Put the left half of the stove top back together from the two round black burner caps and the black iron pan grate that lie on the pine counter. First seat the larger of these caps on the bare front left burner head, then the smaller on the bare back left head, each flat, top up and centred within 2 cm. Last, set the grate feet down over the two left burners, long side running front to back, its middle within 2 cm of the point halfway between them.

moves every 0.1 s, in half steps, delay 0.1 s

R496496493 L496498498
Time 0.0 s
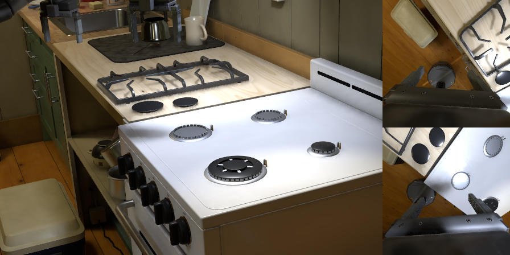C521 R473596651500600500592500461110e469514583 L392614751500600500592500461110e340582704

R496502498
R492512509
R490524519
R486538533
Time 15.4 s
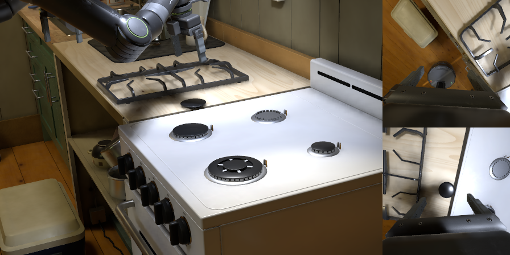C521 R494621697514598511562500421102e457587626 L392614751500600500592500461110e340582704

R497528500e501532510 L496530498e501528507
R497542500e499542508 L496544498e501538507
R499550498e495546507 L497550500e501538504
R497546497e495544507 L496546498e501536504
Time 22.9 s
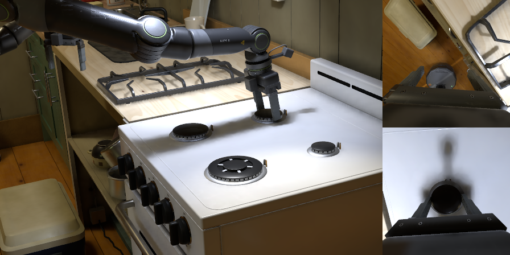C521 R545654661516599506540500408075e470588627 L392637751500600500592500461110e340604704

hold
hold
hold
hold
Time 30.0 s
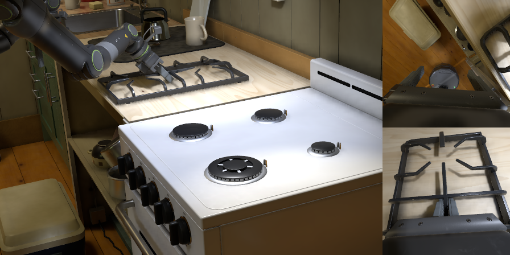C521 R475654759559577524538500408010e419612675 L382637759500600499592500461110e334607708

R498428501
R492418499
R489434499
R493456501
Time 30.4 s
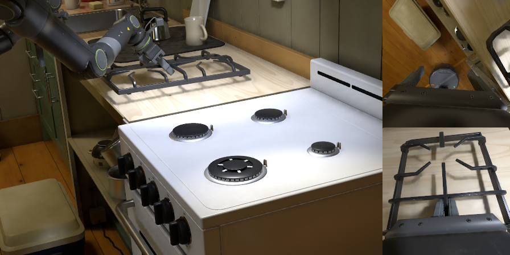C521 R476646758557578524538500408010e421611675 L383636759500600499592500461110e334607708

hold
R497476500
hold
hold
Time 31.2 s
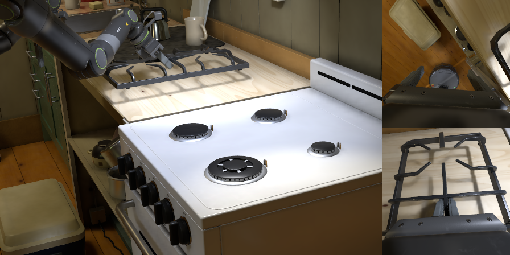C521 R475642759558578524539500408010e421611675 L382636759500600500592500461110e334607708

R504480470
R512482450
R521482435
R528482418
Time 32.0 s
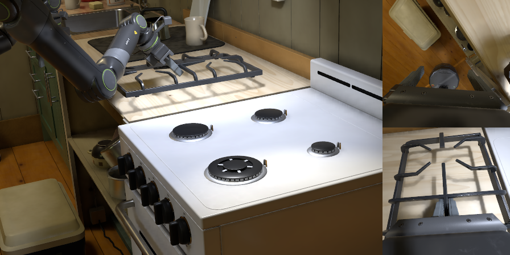C521 R485642734558578525539500408010e430622654 L382636759500600499592500461110e334607708

R533484400
R535482399
R535484399
R535484399
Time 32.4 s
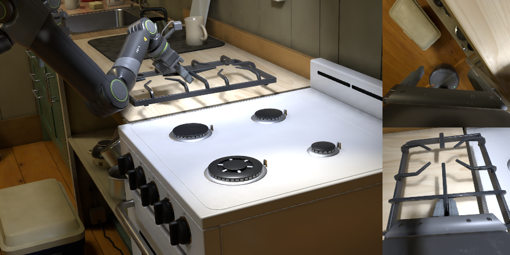C521 R493642712558578525539500408010e440624632 L382636759500600499592500461110e334607708

R535484399
R533482400
R533484400
R532484399
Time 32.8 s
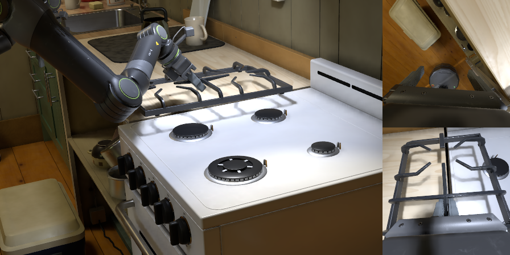C521 R502642691558577525539501408010e450618608 L382636759500600500592500461110e334607708

R532484399
R533482400
R533482400499502496500
R531486405
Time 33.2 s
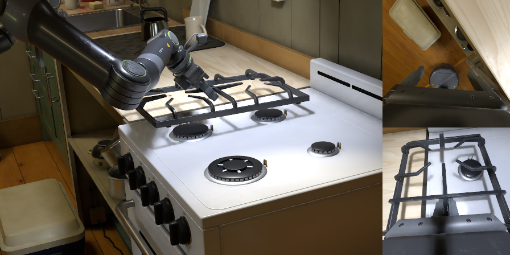C521 R510643669558577525539501408010e458600584 L382636759500600500592500461110e334607708

R528494413
R518510438
R508524464
R498528486
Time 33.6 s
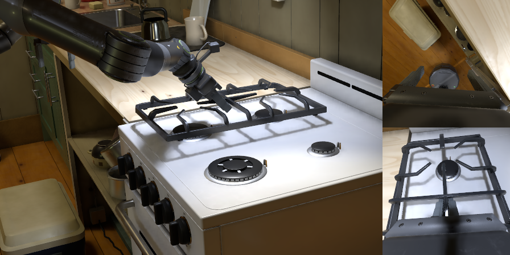C521 R517646651559577525539500408010e460584571 L382636758500600500592500461110e334607709

R495520497
R492506499
R490498498
hold
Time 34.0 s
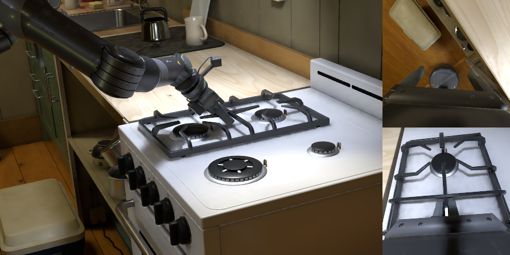C521 R518653650560576524538500407010e456592571 L382636759500600500592500461110e334607709

hold
hold
hold
R496504498500500500528
hold
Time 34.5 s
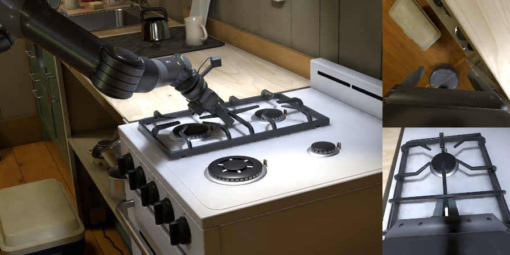C521 R518653650560576524538500407010e456593571 L382636758500600500592500461110e334607709

hold
R495504497
hold
hold
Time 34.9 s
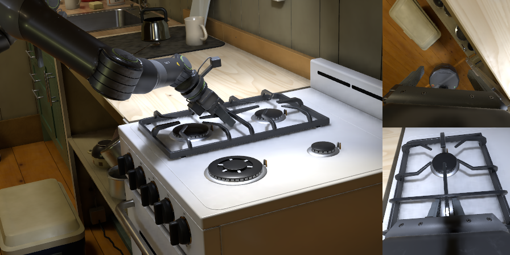C521 R518654650560576525538500408038e456593571 L382637759500600500592500461110e334607709

R493496495
R485486492
R478472490
R485448495
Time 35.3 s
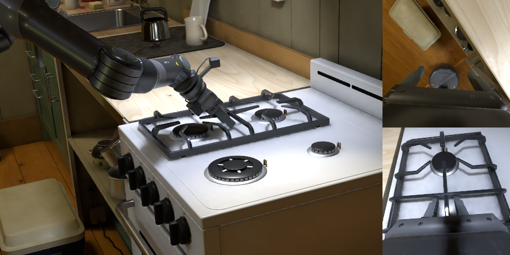C521 R517653649560576524538500408038e456592570 L382636758500600500592500461110e334607709

R494426502
R505418509
R516420513
R515436511
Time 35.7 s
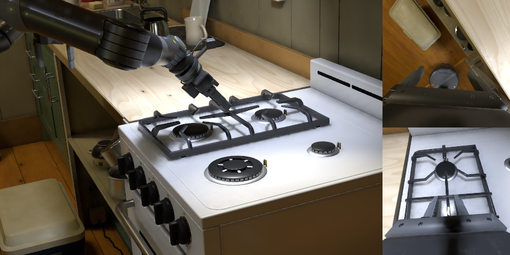C521 R516639650560576524538500408038e462574570 L382636758500600500592500461110e334607709

R508456506
R503476500
R500490497
hold
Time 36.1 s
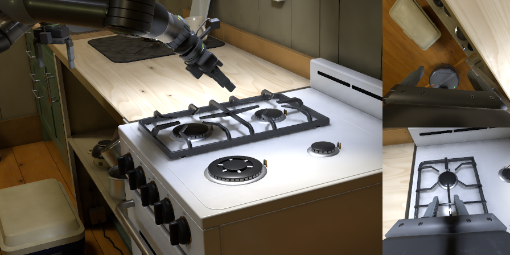C521 R519629652559577524538500407038e466561573 L382636759500600500592500461110e334607709

hold
R496496498
hold
hold
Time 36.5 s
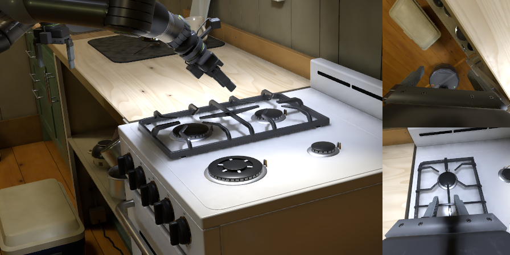C521 R519629652559577524538500407038e466561573 L382636758500600500592500461110e334607709

hold
hold
hold
hold
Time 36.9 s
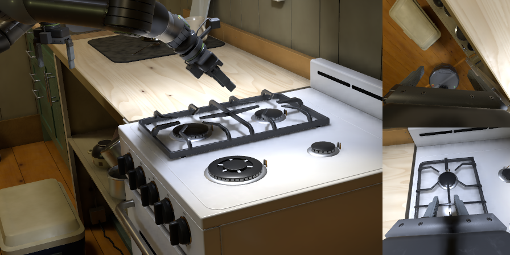C521 R519629652560577524538500407038e466561573 L382636758500600500592500461110e334607709

hold
hold
hold
hold
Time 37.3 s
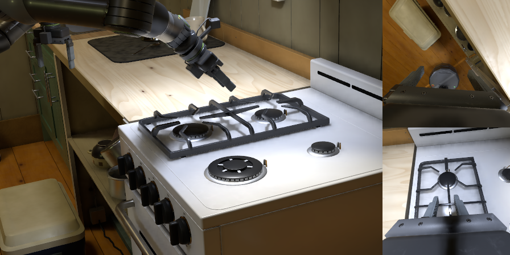C521 R519629652560577524538500407038e466561573 L382636758500600500592500461110e334607709

done
